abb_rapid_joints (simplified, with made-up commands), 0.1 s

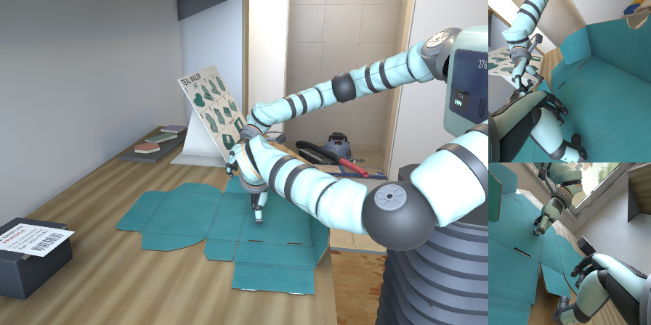R joints 54 50 -58 76 123 -40 -45, 572 -153 25, 15 27 -95, 45 84 31, 24, tips 12 15 89, 13 66 92, 6 36 63. L joints 54 26 -49 78 94 -74 -16, 498 11 -1, 0 1 -100, -15 99 1, 24, tips 13 -13 90, 14 -63 90, 5 -37 61. Torso joints 276. Base. Camera 446 764 416, 11 -93 -35, -99 -12 0
T_ROB_R: MoveAbsJ [54.2,50.1,-58.4,75.8,123.4,-39.7,-44.6], v10, fine, tool0;
T_ROB_R: g_MoveTo 23.9;
T_ROB_R: Set_thumb [12.4,14.6,89.4];
T_ROB_R: Set_index [13.3,65.6,91.5];
T_ROB_R: Set_middle [5.6,36.5,62.7];
T_ROB_L: MoveAbsJ [53.6,26.3,-48.6,78.1,93.8,-73.7,-16.3], v10, fine, tool0;
T_ROB_L: g_MoveTo 23.9;
T_ROB_L: Set_thumb [12.8,-13.3,89.9];
T_ROB_L: Set_index [13.7,-62.9,89.8];
T_ROB_L: Set_middle [5.0,-36.8,61.2];
Set_torso [276.3];
Set_base [0.0,0.0,0.0];

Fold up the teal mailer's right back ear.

T_ROB_R: MoveAbsJ [55.5,49.1,-59.4,75.9,122.5,-39.0,-42.5], v80, fine, tool0;
T_ROB_R: g_MoveTo 22.1;
T_ROB_R: Set_thumb [18.0,16.3,89.2];
T_ROB_R: Set_index [13.3,65.5,91.6];
T_ROB_R: Set_middle [5.6,36.5,62.8];
T_ROB_L: MoveAbsJ [52.8,25.5,-48.5,76.3,93.8,-72.6,-18.6], v80, fine, tool0;
T_ROB_L: g_MoveTo 25.0;
T_ROB_L: Set_thumb [12.7,-13.9,90.1];
T_ROB_L: Set_index [13.1,-65.2,91.0];
T_ROB_L: Set_middle [5.0,-36.8,61.3];
Set_torso [275.5];
Set_base [0.2,0.2,0.0];
